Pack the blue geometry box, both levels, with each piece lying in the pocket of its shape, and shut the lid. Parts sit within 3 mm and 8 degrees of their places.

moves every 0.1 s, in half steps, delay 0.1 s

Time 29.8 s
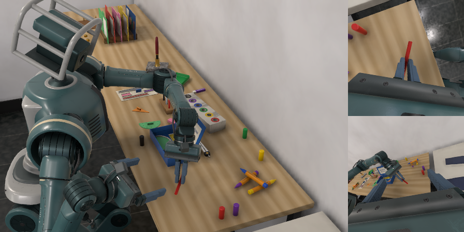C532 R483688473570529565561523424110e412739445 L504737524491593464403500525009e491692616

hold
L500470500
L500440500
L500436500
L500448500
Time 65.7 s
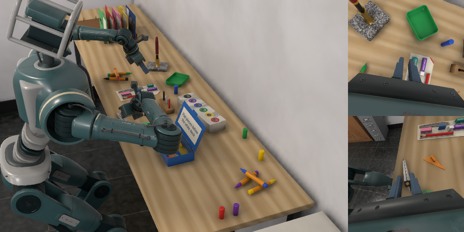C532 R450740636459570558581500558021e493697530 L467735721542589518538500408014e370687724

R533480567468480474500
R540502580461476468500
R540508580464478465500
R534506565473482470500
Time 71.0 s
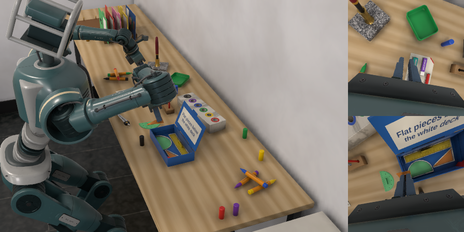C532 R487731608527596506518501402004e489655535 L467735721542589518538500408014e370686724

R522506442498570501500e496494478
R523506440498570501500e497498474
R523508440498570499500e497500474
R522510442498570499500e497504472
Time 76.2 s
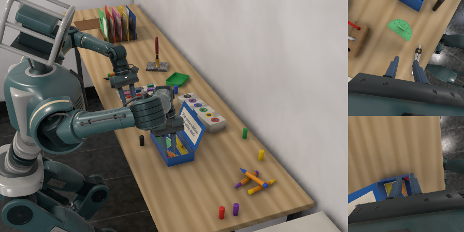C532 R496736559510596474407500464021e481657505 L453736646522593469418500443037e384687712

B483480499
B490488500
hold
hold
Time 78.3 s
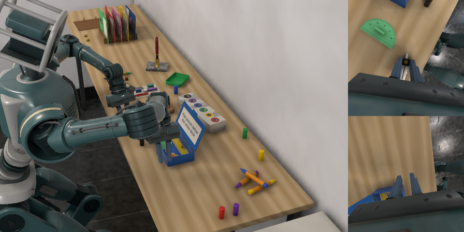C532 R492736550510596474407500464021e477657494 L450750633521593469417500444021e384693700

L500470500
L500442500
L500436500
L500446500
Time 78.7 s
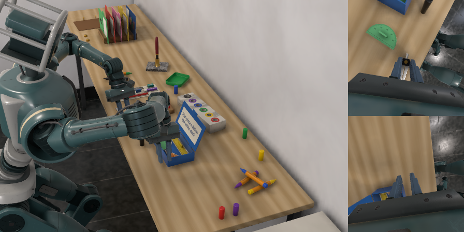C532 R492736550510596474407500464021e477657494 L450742633522593469418500443021e384691701

L500470500
hold
hold
L500500500
hold
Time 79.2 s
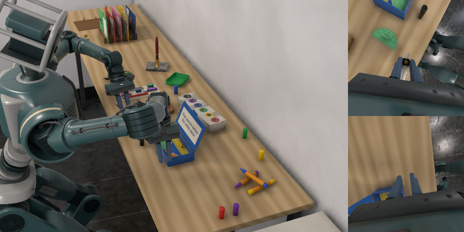C532 R492736550510596474407500464021e477657494 L450736633521593469417500444021e384688701

hold
hold
L501500502
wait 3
L503494528500486500500
L506486560500470500500
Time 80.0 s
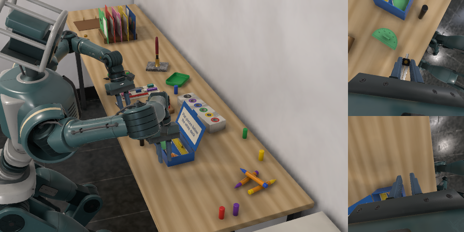C532 R492736550510596474407500464021e477657494 L451736633521593469417500444021e384688701

L510482592500452500500
L512482613500440500500
L513486624500436500500
L512492630502434501500
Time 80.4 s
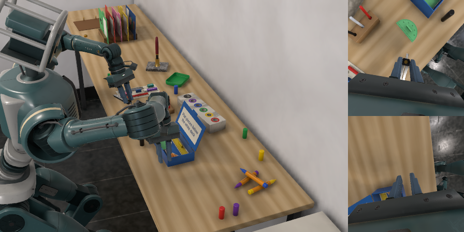C532 R492736550510596474407500464021e477657494 L452733651530593477440500420021e372687702

L510496629502434501500
L510500629501434498500e469494500
L510506627501434498500e481496501
L510512627502434501500e494500500
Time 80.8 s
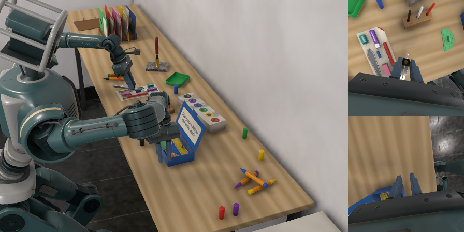C532 R492736550510596475407500464021e477657494 L455732680537593495487500401021e362686702

L507526618502440501500e504502501
L506536604502446501500
L505542566502466501500
L503542528502486501500
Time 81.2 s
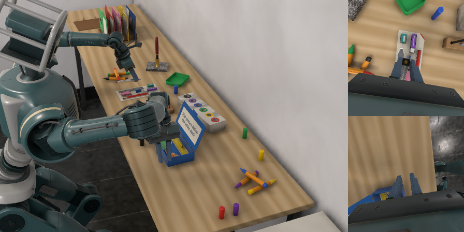C532 R492736550510596474407500464021e477657494 L456737706536593512532500405021e362687702

L500526506
hold
L501500498
hold
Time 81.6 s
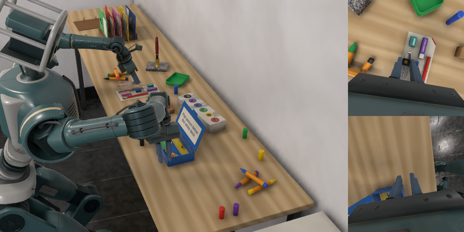C532 R492736550510596474407500464021e477657494 L457742710535593515538501408021e363688702

L501502498
L506514493498502499500
L511528491
L508528492
L503520497
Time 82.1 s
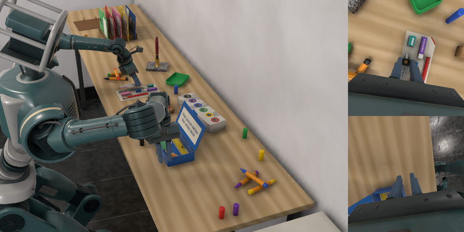C532 R492736550510596474407500464021e477657494 L458746708535593514538500407021e364688702

L501514498
L500512500
hold
hold
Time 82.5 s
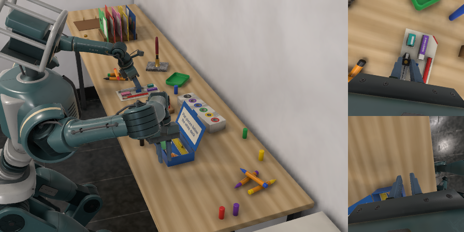C532 R492736550510596474407500464021e477657494 L458749708535593514537500407021e365689702

R492496527498486499500 L500498500
R481490559497468497500 L500496500500502500510
R471488588497452497500 L500498500500502500507
R466488607497442497500 L500496500
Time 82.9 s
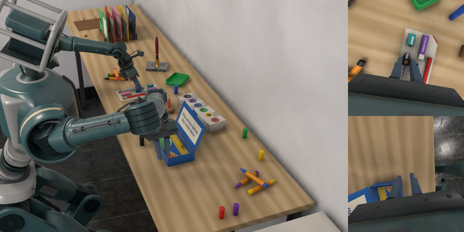C532 R491735556513596474411500453021e478656500 L458749708535593514537500407021e365689702

R465488619495438495500 L500476500
R464490623498436493500 L499456498499500502486
R462494622498436493500e487494604 L494446486496498507500
R463498625500436494500e480498602 L491448473494498513500
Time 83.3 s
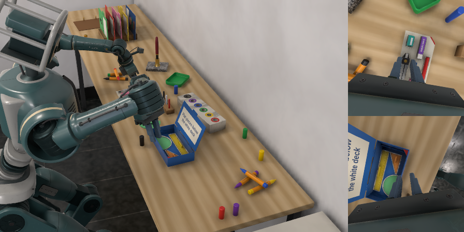C532 R483732582527594480441500419021e479654522 L458744708534593514537500407019e364688702

R463502627500434492500 L489466466493498517500
R464506623500436492500 L489484466493498517500
R462510620502438492500 L491496479
R464512613504442493500
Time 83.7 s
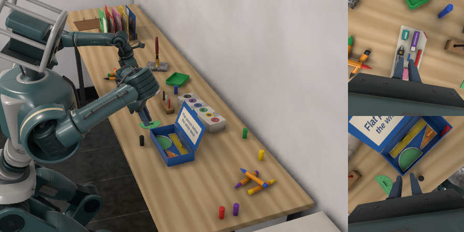C532 R475733609538592495486500401021e474655544 L456736701524597510538500408014e368687702

R474510586504456495500 L500500500
R483506560503470497500
R494504529502486499500 L500500500
hold
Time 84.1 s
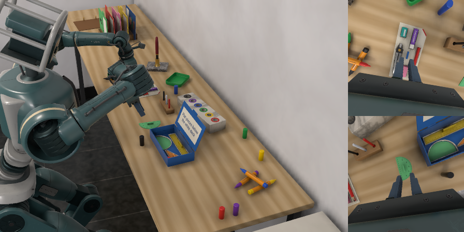C532 R469735628541591509521500402021e470660556 L456736700523597509538500408014e369687702

R500500500500500500500
R501500498
R502502499
R515518500
R526534503
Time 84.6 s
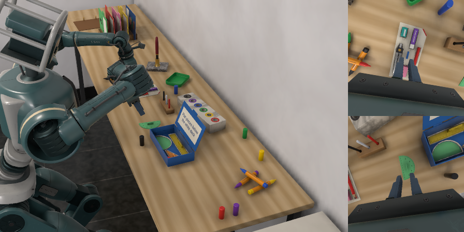C532 R468735630541591510522501403021e470660557 L455736700523597509538500408014e368687702

R536548506500498500500
R540554507
R530546504
R516534502
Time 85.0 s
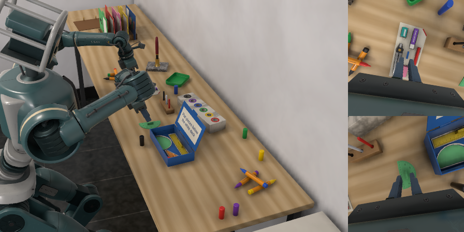C532 R476745631541591510523500403021e472667557 L455736700523597509538500408014e368687702

R506518502
hold
hold
R498500499500500500479
hold
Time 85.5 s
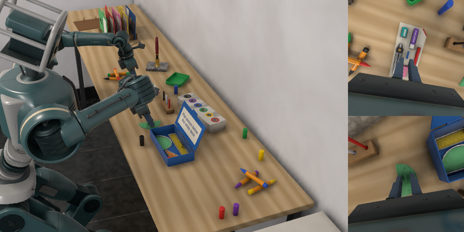C532 R478749631541591510523500403021e472670558 L455736700523597509538500408014e368687702

hold
hold
hold
hold
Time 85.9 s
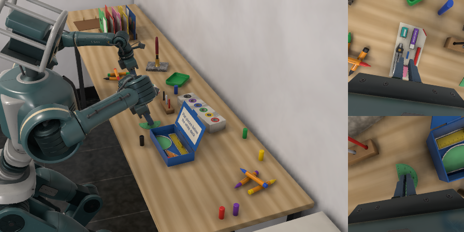C532 R478749631541591510523500403004e472670558 L455736700523597509538500408014e368687702

R500494500
R502468501
R502442501e497464487
R500438500e495460488
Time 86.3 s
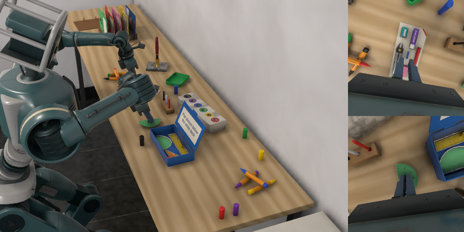C532 R478745631541591510523501403004e472668557 L455736700523597509538500408014e368687702

R500446500
R502470499500500500500
R500490500
hold
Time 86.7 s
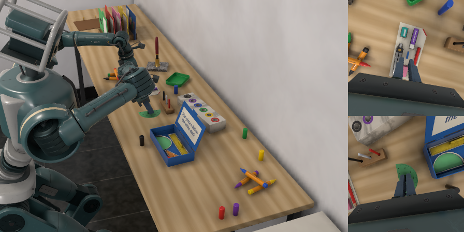C532 R478735631541591510523501403004e472661555 L455736700523597509538500408014e368687702

hold
R505498491501486498500
R509494482501468498500
R514492471502452501500
R518490466502442501500
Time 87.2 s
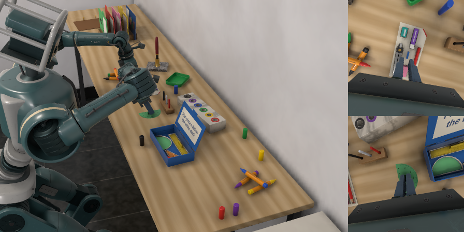C532 R479735629540590515535500406004e474661551 L455736700523597509538500408014e368687702

R519490462502436499500
R518492459502434499500
R516496459501434498500
R516498459501434498500
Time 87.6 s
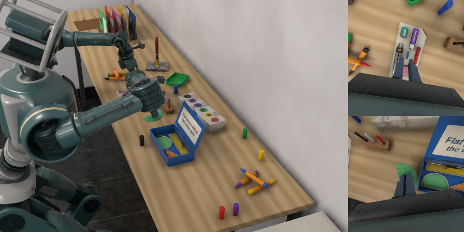C532 R483733621529590532573501432004e481661532 L455736700523597509538500408014e368687702

R518498459502434499500e512522420
R518502457502434499500 Le504494499
R517504455501432498500
R517504455501434498500
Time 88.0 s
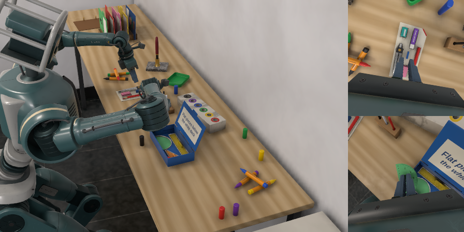C532 R486733611510590542597501476004e484667514 L455736700523597509538500408014e368687702

R516508457501436496500
R515510461499440496500
R511508470499454498500
R508504479500470500500
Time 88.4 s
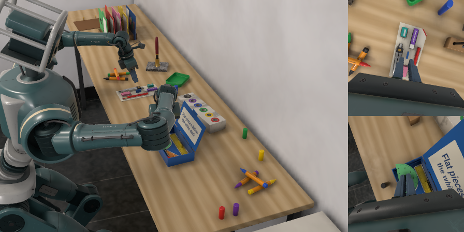C532 R489735602490590542597501523004e485675504 L455736700523597509538500408014e368686702

R503502488500484500500
hold
hold
R497520503499500498500
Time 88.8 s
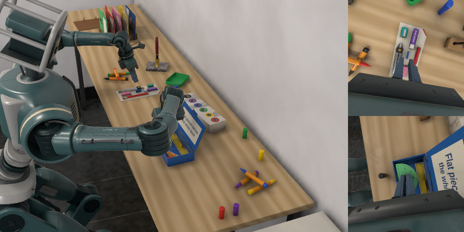C532 R490735599483590540593501537004e485678503 L455736700523597509538500408014e368686702

R495538505
R495546505
R497546503
R499538502
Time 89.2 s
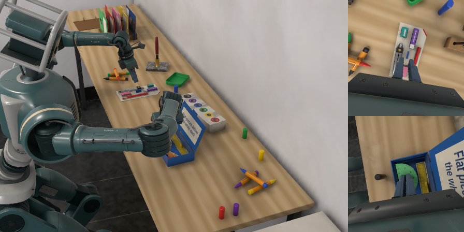C532 R489742600484591539593500537004e485680504 L455736700523597509538500408014e368686702

R500526500
R500518500
R500512500
R500506500
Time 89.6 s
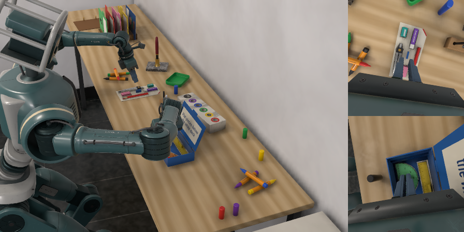C532 R489749600484591539593500537004e485684505 L455736700523597509538500408014e368686702

hold
hold
R500500500 L506518500500502500500
R500498500500500500510 L511538499
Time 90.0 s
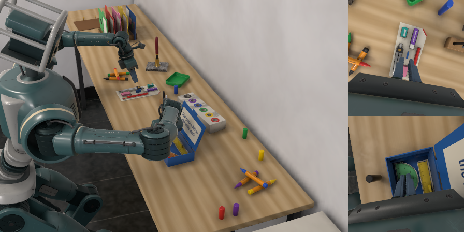C532 R489749600484591539593500537004e485684505 L455736700523597509538500408014e368686702

R500498500500500500509 L515552498499502502500
R500494500 L515554498500504500500
R501470498e499478498 L513544499
R504444493500502500500 L506530500500502500486
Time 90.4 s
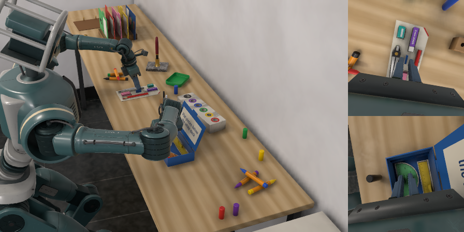C532 R489749600484591539593500537013e485684505 L458746700523597509536500407014e371689702

R514434466500514500500 L502516499500500500500
R526442437500526500500 L502502501
R538464409500536500500 L500484500
R545490392499544502500 L500464500
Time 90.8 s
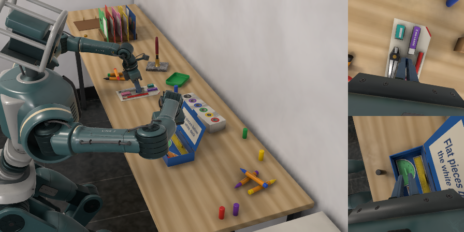C532 R492736592489591540596500527013e483677497 L459750700523597509536500407006e373690702

R550500381499548502500e452500395 L500450500
R548504380500548500500e446500404 L500448500
R546506388500546500500 L500456500
R544508396500542500500 L500468500
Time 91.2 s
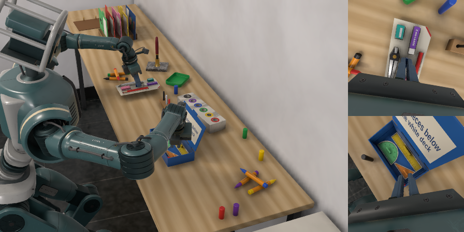C532 R502735567503591542600500492013e473676474 L459741700523597509536500407005e372688702

R533508418500532500500 L502482501
R521506446500522500500 L500494500
R511504474
hold
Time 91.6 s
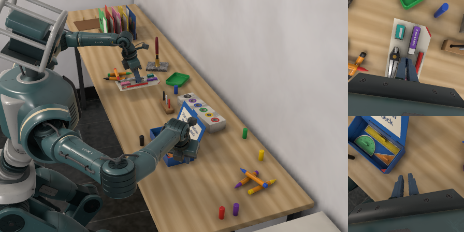C532 R510736549514590541595500467013e463679462 L459737700523597509536500407005e372687702

hold
hold
R500500500500502500500
L501496496500502500500
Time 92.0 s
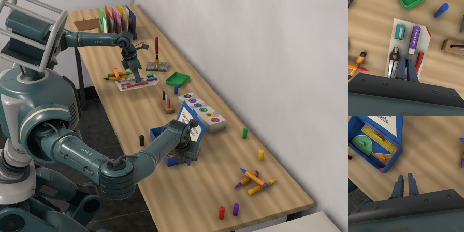C532 R510736548514590541594500466013e463679462 L459737700523597509536500407005e372687702

L507482475500510500500e508490500
Re500496500 L513466447500520500500e517484499
L517456424500528500500
L521450408500536500500
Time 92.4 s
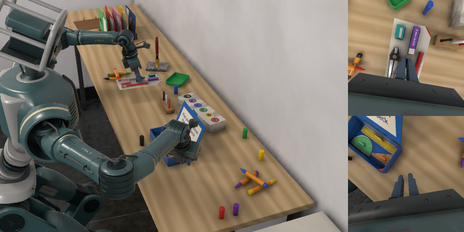C532 R510736548515590541594500466013e463679462 L461732692524597506526500403005e374685702

L522448398500540500500
L523454396500540500500
L523462394500540500500
L524470392500542500500e563482484
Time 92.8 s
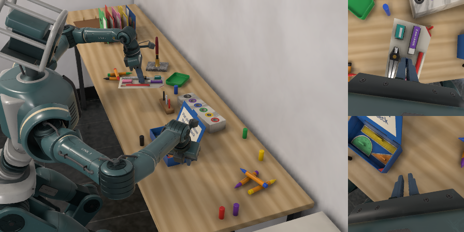C532 R510736548514590540594500466013e463679462 L466721670525597499497500400005e384683701

L524478392500542500500e566480479
L525484389500542500500
R500500500 L523492388498542499500
L523500388498544499500
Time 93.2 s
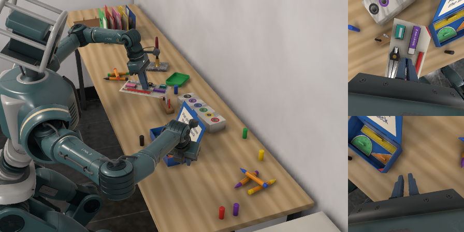C532 R510736548514590540594500466013e463679461 L471717646523597492465501406005e399679696

L522508390500544500500
L525512389500542500500
L524520391498542499500
L522528392498542499500
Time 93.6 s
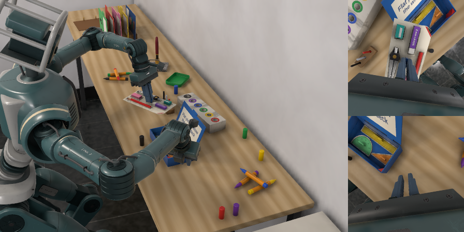C532 R510736548514590540594500466013e463679462 L476719621519597485437500423005e415679687

L521534396500540500500e565512439
L520540398500540500500e562514432
L520546400500538500500e554520434
L519548408498536499500
